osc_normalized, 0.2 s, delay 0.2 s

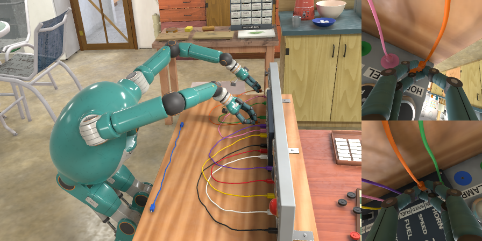R 682 150 879, 73 8 -68, 17 94 30, 0, tips 0 -11 146, 12 13 148, -12 0 143. L 678 506 878, 72 1 -70, -30 91 -29, 0, tips 0 10 145, 12 -13 147, -12 0 143. Base. Camera 800 -1381 1717, -25 84 -47, 97 24 -8

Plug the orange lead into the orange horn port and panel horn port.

[0.070, 0.001, 0.008, -0.008, 0.011, 0.013, 1.00, 0.000, 0.000, 0.000, 0.000, 0.000, 0.000, 0.000, 0.000, 0.000, 0.061, 0.010, 0.017, -0.003, 0.004, 0.008, 1.00, 0.000, 0.000, 0.000, 0.000, 0.000, 0.000, 0.000, 0.000, 0.000, 0.000, 0.000, 0.000]
